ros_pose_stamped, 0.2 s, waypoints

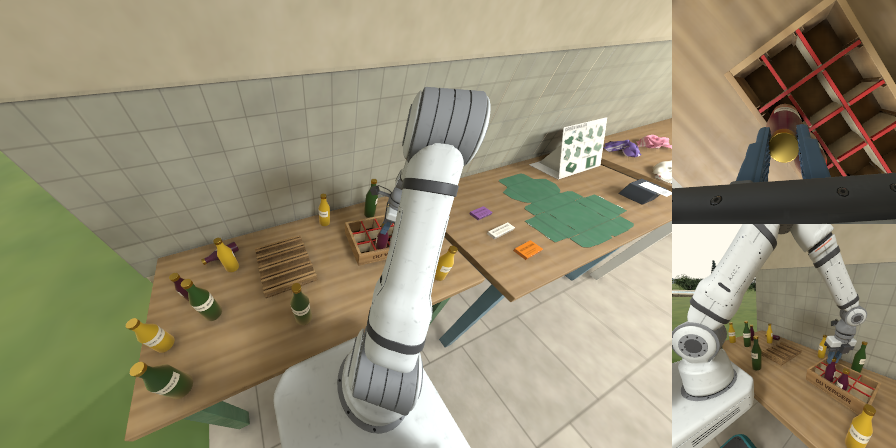R 468 -274 162, 12 15 -98, 79 -61 0, 24. Base. Camera -1 119 769, 65 -27 -71, -39 -92 0
pose: {position: {x: 0.4676, y: -0.2741, z: 0.1622}, orientation: {x: -0.893, y: -0.440, z: -0.088, w: 0.044}}
gripper: {position: 0.0241}
base: {forward: 0.0000, left: 0.0000, turn_left: 0.000}

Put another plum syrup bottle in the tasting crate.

pose: {position: {x: 0.4678, y: -0.2741, z: 0.1400}, orientation: {x: -0.893, y: -0.440, z: -0.087, w: 0.044}}
gripper: {position: 0.0003}
